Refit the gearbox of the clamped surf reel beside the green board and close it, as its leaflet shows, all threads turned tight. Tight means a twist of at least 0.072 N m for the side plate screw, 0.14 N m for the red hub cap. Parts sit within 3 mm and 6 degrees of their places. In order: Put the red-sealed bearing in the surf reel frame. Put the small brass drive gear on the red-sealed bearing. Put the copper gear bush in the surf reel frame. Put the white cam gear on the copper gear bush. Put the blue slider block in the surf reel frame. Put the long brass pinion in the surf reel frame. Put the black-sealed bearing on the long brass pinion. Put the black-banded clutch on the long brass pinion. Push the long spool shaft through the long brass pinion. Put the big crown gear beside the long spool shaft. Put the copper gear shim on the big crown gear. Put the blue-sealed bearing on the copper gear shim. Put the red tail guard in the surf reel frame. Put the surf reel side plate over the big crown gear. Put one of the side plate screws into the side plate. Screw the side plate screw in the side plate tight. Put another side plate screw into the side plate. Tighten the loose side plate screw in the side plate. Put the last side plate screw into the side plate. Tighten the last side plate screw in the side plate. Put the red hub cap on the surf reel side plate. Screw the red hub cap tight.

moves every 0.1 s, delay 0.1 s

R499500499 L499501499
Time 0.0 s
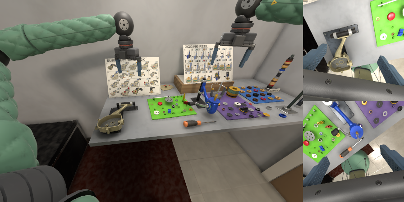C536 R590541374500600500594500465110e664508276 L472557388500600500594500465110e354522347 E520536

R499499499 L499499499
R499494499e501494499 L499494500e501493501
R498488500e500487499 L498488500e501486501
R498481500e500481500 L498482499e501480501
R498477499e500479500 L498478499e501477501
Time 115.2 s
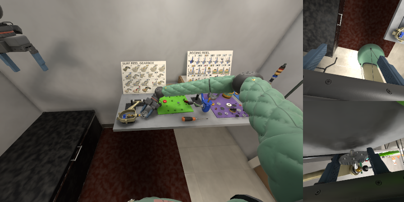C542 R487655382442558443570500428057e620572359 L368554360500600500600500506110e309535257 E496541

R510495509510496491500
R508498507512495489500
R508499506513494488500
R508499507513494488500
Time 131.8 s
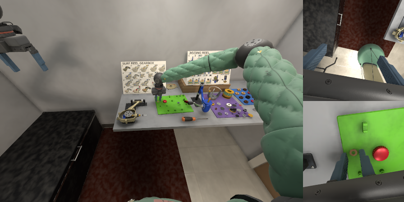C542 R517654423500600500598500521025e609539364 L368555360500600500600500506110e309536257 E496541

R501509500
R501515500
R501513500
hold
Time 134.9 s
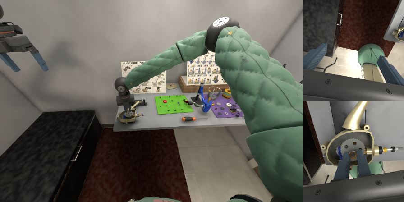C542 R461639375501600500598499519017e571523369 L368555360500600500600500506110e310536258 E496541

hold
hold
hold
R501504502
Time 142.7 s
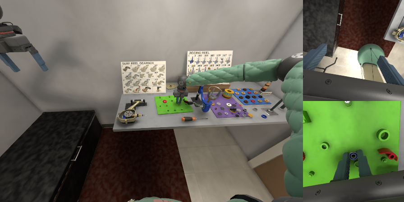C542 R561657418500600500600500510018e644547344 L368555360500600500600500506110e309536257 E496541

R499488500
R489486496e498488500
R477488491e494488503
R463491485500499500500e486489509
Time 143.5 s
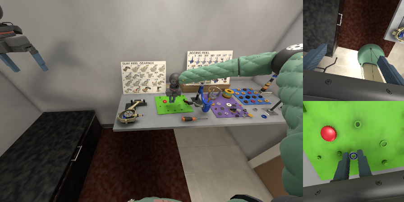C542 R542649410501600501599499510018e636540350 L368555360500600500600500506110e309536257 E496541

R448493477e470491516
R447493477
R448493478
R448493478e466493515
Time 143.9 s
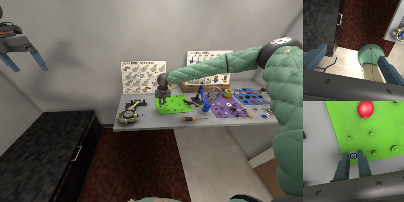C542 R520645401501600501599499510018e624537357 L368554360500600500600500506110e309536257 E496541

R449494478499499501500e462492515
R447493478
R447492478
R448493478500500500500
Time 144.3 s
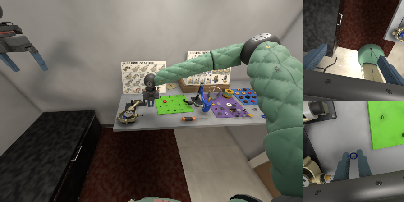C542 R498641391500600500599500511018e608535363 L368554360500600500600500506110e309536257 E496541

R448493478e455491511
R448493478
R448493478
R456497481500499500500
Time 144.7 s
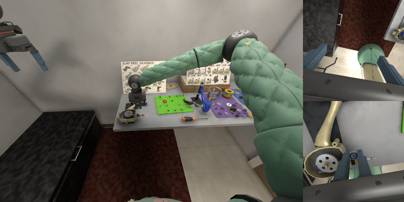C542 R476637382501600500599499511018e590533368 L368554360500600500600500506110e309536257 E496541

R466501485
R481508493
R493512498e488503502
R500510501e495501501
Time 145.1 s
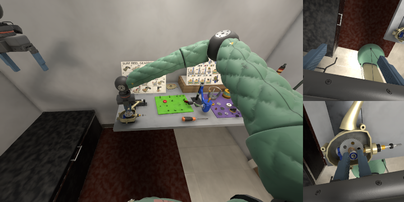C542 R461637375501600500599499512018e577534371 L368554360500600500600500506110e310536257 E496541

Re497498500
hold
hold
hold
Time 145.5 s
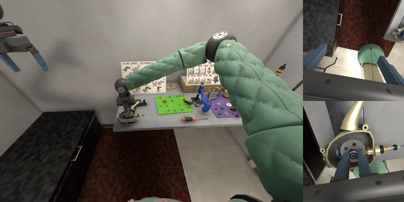C542 R461640375501600500599499512018e576535371 L368555360500600500600500506110e309536257 E496541

hold
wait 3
R501504502
R500506502
R500506501
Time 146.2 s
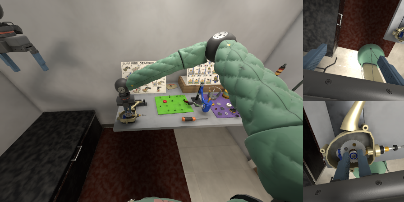C542 R461640376501600500599499512018e576535371 L368555360500600500600500506110e309536257 E496541

hold
hold
hold
hold
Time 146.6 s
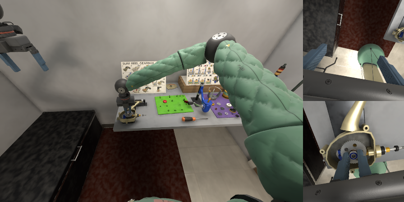C542 R461641376501600500599499512018e575535371 L368555360500600500600500506110e309536257 E496541

R501504501
R501505501
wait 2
R501503501
R501501502500500501510
R501501502500500501508
R501501501
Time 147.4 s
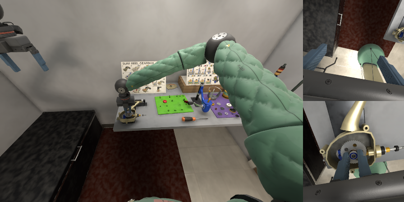C542 R461641376500600500599500512018e576536371 L368555360500600500600500506110e309536257 E496541

hold
hold
R501497501
R501493501
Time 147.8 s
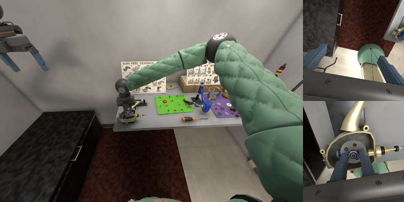C542 R461641376500600500599500512026e576536371 L368555360500600500600500506110e309536257 E496541

hold
R501499501
hold
R501501501500500500486
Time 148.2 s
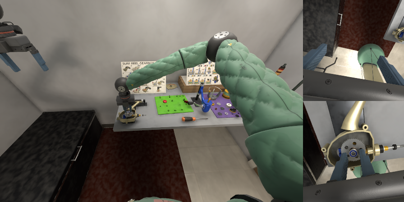C542 R461639376500600500599500512026e576535371 L368555360500600500600500506110e309536257 E496541

hold
hold
hold
R500505501
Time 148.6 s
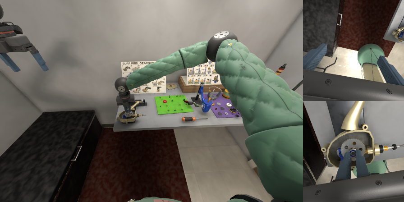C542 R461638375500600500599500512012e576534371 L368555360500600500600500506110e309536257 E496541

R500512501
R501518501
R501520501
R502520501
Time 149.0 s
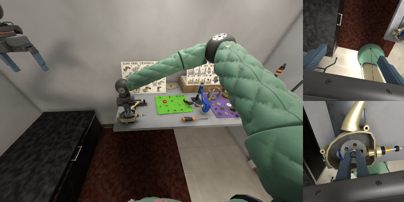C542 R461641376500600501599500512012e576536371 L368555360500600500600500506110e309536258 E496541

R502517501
hold
hold
hold
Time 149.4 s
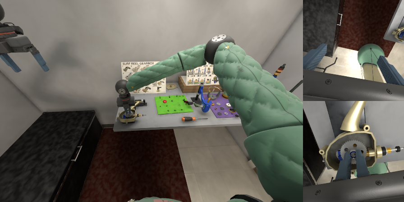C541 R460642376500600501599500512012e575537372 L368555360500600500600500506110e309536258 E496541

R502511501
R502506501e497495499
R501502501e497494499 Le499500494
R501498501
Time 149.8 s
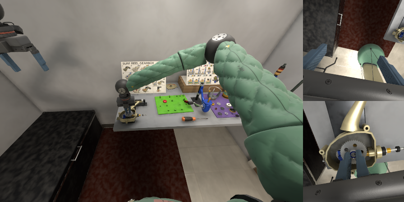C542 R461641376500600500599500512012e575536372 L368554360500600500600500506110e309535258 E496541

R501491501500501500500
R503486501500503500500
R510487504500509500500
R521493508500516500500
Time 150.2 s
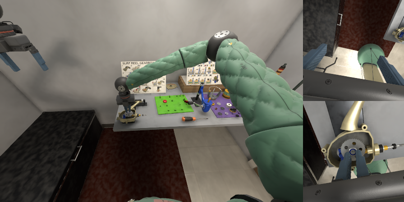C542 R461637376500600500600500509012e576534371 L368554360500600500600500506110e309535257 E496541

R535498513500520500500
R545501517500522500514e538491492
R551503520500524500500e542491490
R553503521500526500500e543492488
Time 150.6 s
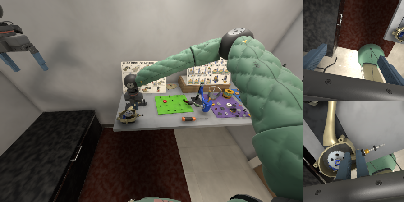C542 R476636381500600500598500480020e588531368 L368554360500600500600500506110e309535257 E496541

R552504520500527500500e543495487
R553504520500528500500e544495485
R552504520499527500500e541497485
R554504520499528500500e542498483
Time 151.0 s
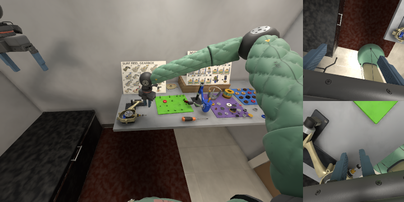C542 R497636389500600501583501444026e606530363 L368554360500600500600500506110e309535257 E496541

R552503520500527500500e538499483
R553504520500528500500e538498481
R552504520500527500500e536498481
R552504520500527500500e535498480
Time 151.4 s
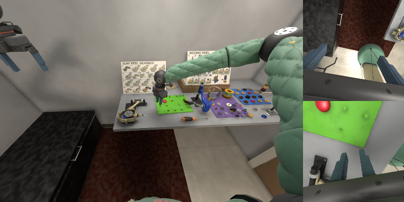C542 R519637396499600500555500416026e622529356 L368554360500600500600500506110e309535257 E496541

R554504521500528500500
R553504520500528500500
R553504520500527500500
R552504520500527500500e530509480
